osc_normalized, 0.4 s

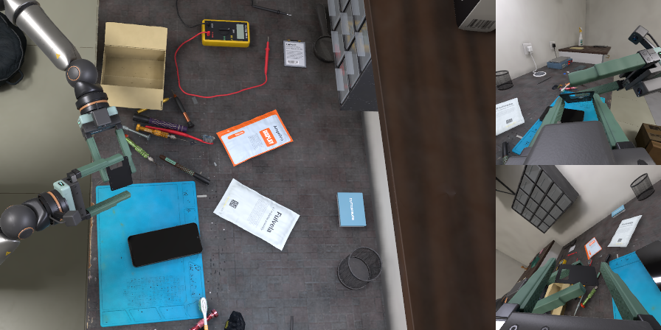R 623 -146 209, 84 50 -22, 17 -63 -76, 80. L 617 -128 194, 36 -91 -21, -92 -38 10, 49. Camera 652 -666 1574, 16 37 -91, 99 -5 16

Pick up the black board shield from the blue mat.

[0.095, -0.296, 0.146, -0.035, -0.008, 0.000, -1.00, 0.000, 0.000, 0.000, 0.000, 0.000, 0.000, -0.17]
